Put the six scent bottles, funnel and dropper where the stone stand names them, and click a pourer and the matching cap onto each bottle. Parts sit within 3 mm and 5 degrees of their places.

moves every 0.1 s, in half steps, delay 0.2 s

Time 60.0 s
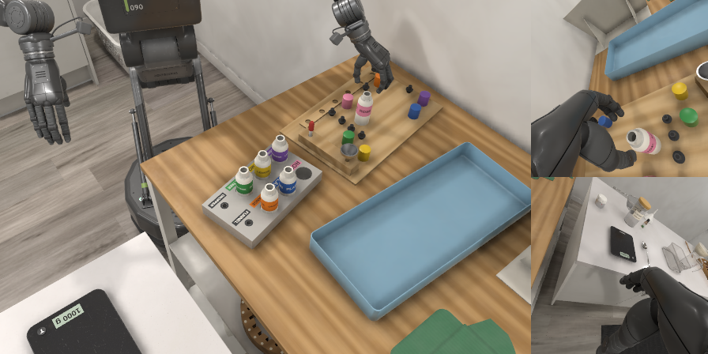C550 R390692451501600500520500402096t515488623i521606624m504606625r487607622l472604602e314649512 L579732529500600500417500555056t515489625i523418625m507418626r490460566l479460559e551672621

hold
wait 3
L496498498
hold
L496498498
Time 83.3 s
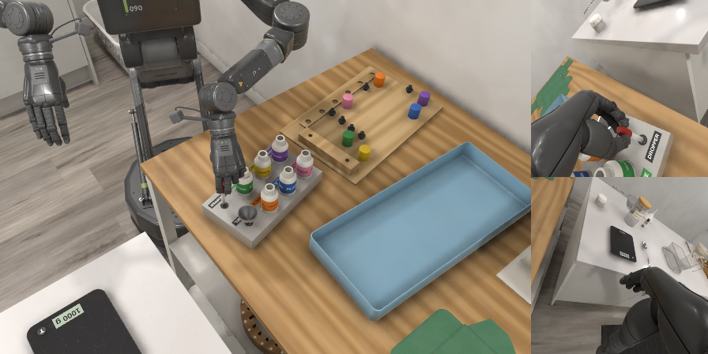C550 R389693451501600500520500402096t515488623i521606624m504606625r487607622l472604602e314649512 L475740441500600499480501598008t516465625i524441625m506442626r490457558l478459553e519683529

L500508502
L500512502
L502522502
L502530502
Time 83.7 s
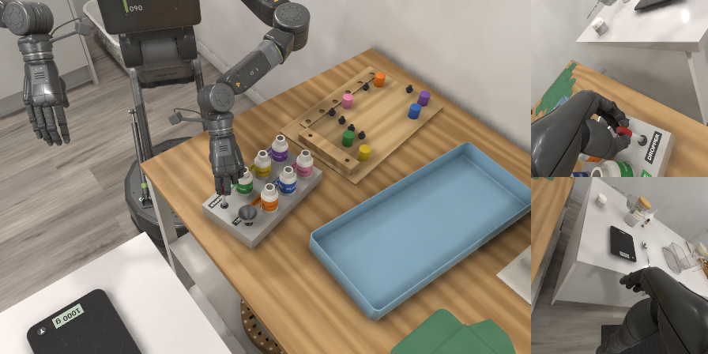C550 R389693451501600500520500402096t515488623i521606624m504606625r487607622l472604602e314649512 L475742442502600496480504598008t516465625i524441625m506442626r490457558l478459553e520685529

L502534502
L500530502
L500518502
hold
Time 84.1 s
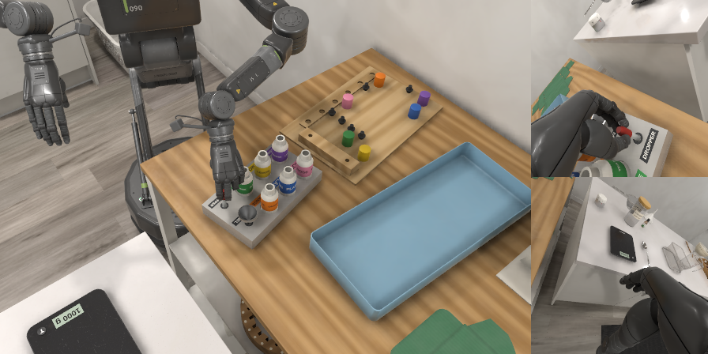C550 R389693451501600500520500402096t515488623i521606624m504606625r487607622l472604602e314649512 L475748442502600496480504598008t516465625i524441625m506442626r490457558l478459553e519687529

hold
L502496504t499494498i499503499r500500499
L502494502t500498500i500501500m500502500
L502494502t500501500i500499500m500499500r500500501
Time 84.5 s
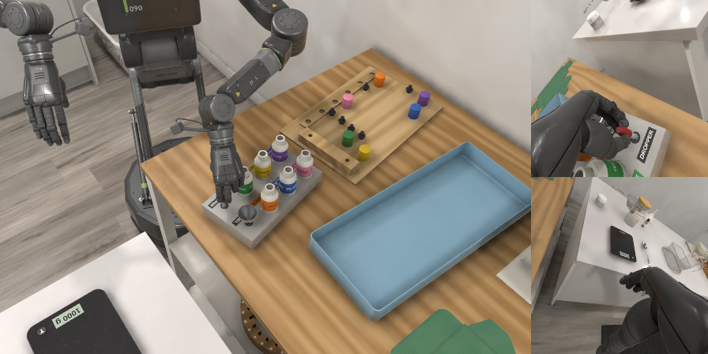C550 R389693451501600500520500402096t515488623i521606624m504606625r487607622l472604602e314649512 L475749441502600496480504598008t516465625i524441625m506442626r490457558l478459553e519689529

L500492502t500501500i500498500m500498500r500500501
L500478502t500501500i500498500m500498500
L502462502t500502500i500497500m500497500
L502466502t500505500i500495500m500494500r500500501l500500501
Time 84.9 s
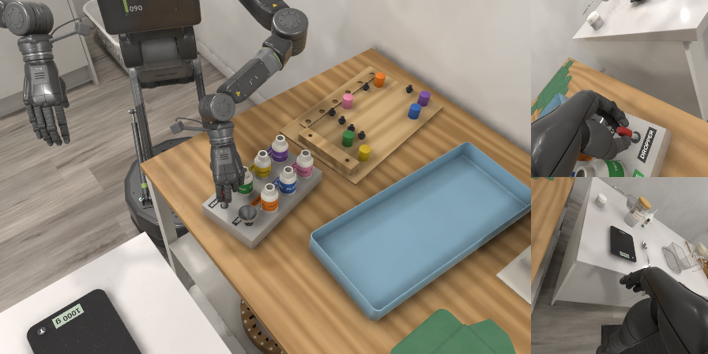C550 R389693451501600500520500402096t515488623i521606624m504606625r487607622l472604602e314649512 L475749442502600496480504598012t515467625i524439625m506440626r490457558l478459552e519689529

Lt500508499i500493500m500492499r500502503l500500503
L500496502r500502504l501502505
Lt500504500r500500502
Lt500501500r500500502l500500502
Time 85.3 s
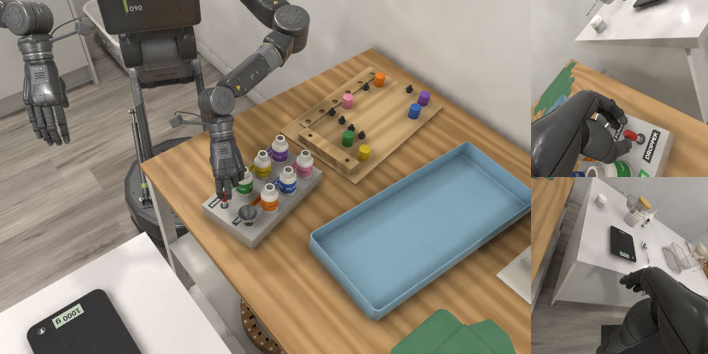C550 R389693451501600500520500402096t515488623i521606624m504606625r487607622l472604602e314649512 L476744442502600496480504598024t515472625i524433625m506434626r490459560l478459554e519687530

Lr500500502l500500502
hold
Lr499500502
Lt500504501i499495501m500504498r500501501
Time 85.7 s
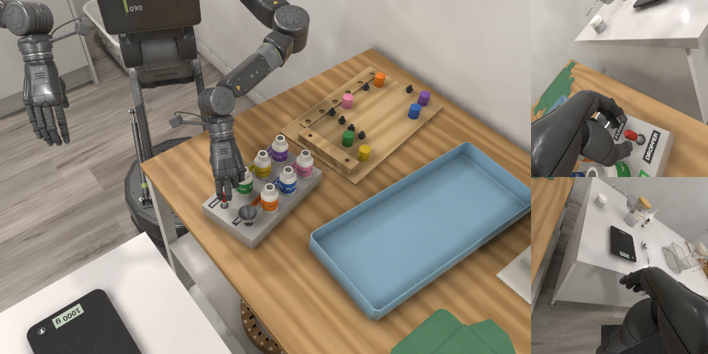C550 R389693451501600500520500402096t515488623i521606624m504606625r487607622l472604602e314649512 L475744441502600496480504598028t515475624i524432626m506432625r491459563l479460558e519686529

Lt500515502i497482502m499517486r500501501
Lt500528501i496471501m499524469r500501501
Lt500532498i493470497m500519458r500500501
Lt500524497i494481496m501508465l500500501
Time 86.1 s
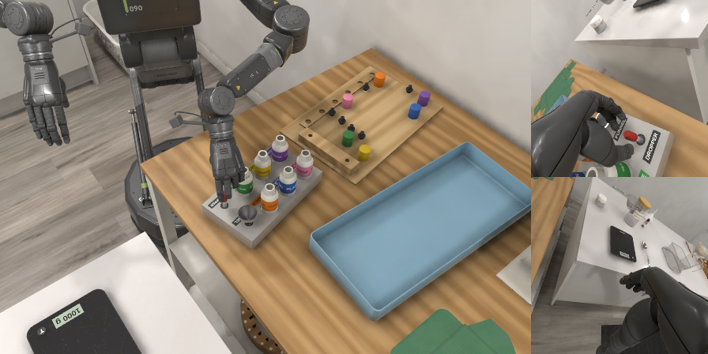C550 R389693451501600500520500402096t515488623i521606624m504606625r487607622l472604602e314649512 L475744441502600496480504598036t515483626i523420628m506443617r490460565l479460559e519686529

Li495492497m501502483
Lm500501494
Li499498499m500500497
L502494504t500498501i500503501
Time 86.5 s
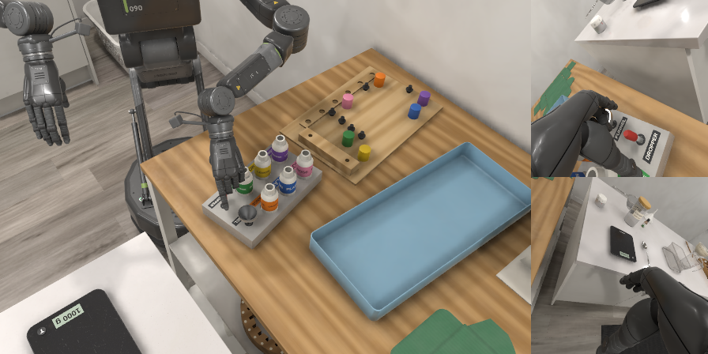C550 R389693451501600500520500402096t515488623i521606624m504606625r487607622l472604602e314649512 L475744441502600496480504598070t515511623i516396624m506457577r490460566l479461560e519686529

L509478513t500492501i500508501e512482505
L522458524t500487501i500512500
L547450545500496500500t500487501i500511500
L566458565500492500500i500510500
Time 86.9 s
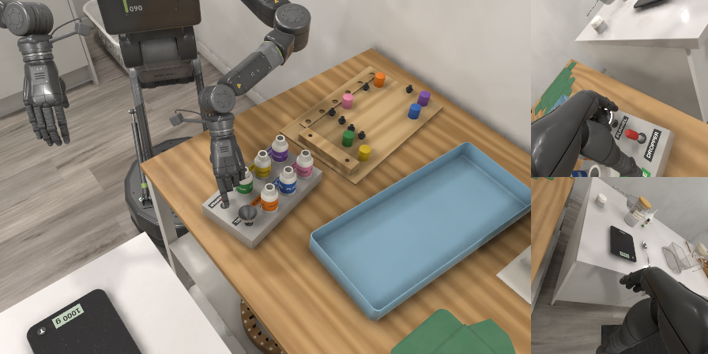C550 R389693451501600500520500402096t515488623i521606624m504606625r487607622l472604602e314649512 L476742443502600496480504598063t515508624i515403626m506457575r490460566l478460560e520686530

L581468578500486500500t500496499i500512500
L585478582502482500500t500498498i500512500
L584486584502478500500t500493499i500511500e563484575
L584492584502474500500t500490500i500512500
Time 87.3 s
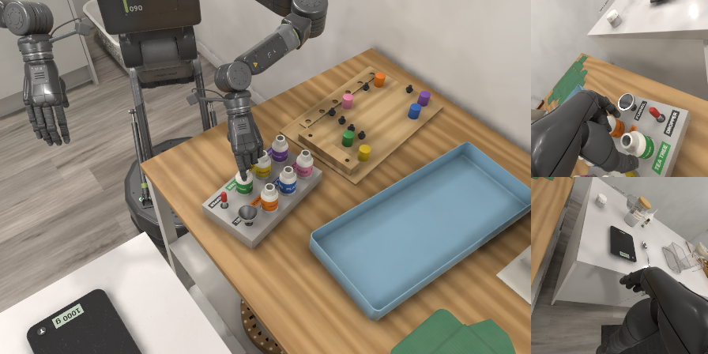C550 R389693451501600500520500402096t515488623i521606624m504606625r487607622l472604602e314649512 L489734455502600496474505597044t515496625i515418626m506457574r490460566l478460560e532681539

L584494584502470502500t500489500i500512500
L585496582502468502500t500489500i500506500
L583498582502466502500t500490500i500505500
L585500582502464500500t500490500
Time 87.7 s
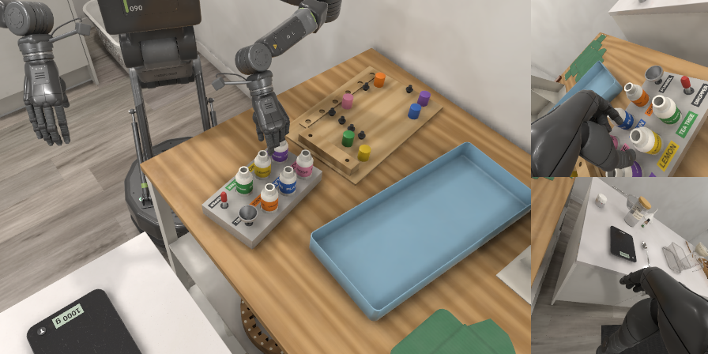C550 R389693451501600500520500402096t515488623i521606624m504606625r487607622l472604602e314649512 L505733470502600497457503590026t515486625i515432626m506457574r490460566l478460560e543679554

L584502584502462500500t500496500e529490576
L584502584502462500500t500496499i500506498m500500499r500500499l500500499
L582502584502464502500t500498500i500501500m500499500r499500500l500501500
L583506582502466502500t500499500i500501500r500500501
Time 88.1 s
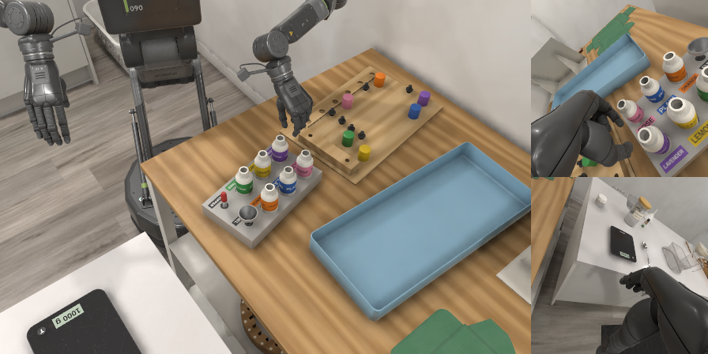C550 R390693451501600500520500402096t515488623i521606624m504606625r487607622l472604602e314649512 L522733486502600498437502578015t515476625i515435626m506457574r490460566l478460560e550679570

L583508582502466500500t500496499i500503499m500500499r500500499l501500499
L583510582502468500500t500498500i500499500m500500501r500500501l501500500
L582514584502472500500t500498500i500501500m500501500r500499500
L583518582502476500500t500495499i500504499m500500498r500499498l500500499
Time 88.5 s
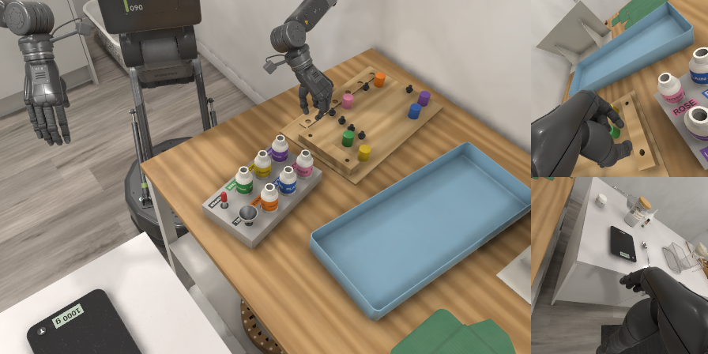C550 R390693451501600500520500402096t515488623i521606624m504606625r487607622l472604602e314649512 L538735502501600499421501561010t515473624i516438625m506456574r490460565l479461559e554677586

L581528582502480500500t500494499m500500497r500500497l500500497
L577536578500486500500t500500501i500497500m500500501r500500501l500500501
L567554569500490500500t500502501i499494501m500500502r500500502l500500501
L554564554r500500502
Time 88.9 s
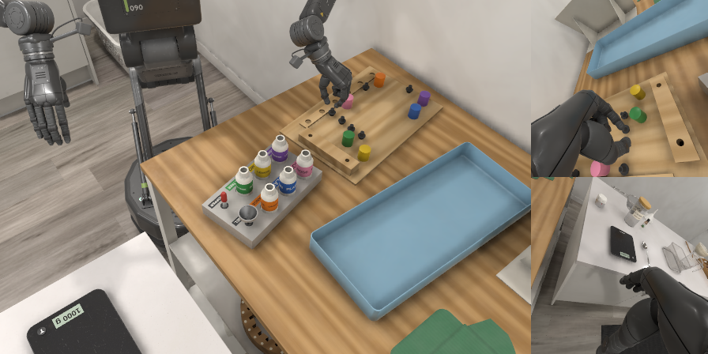C550 R390693451501600500520500402096t515488623i521606624m504606625r487607622l472604602e314649512 L554739518500600500412500548004t515468623i516441624m506457572r490460564l479461558e554676602

L532564532
L515552515
L502530502
L498510500
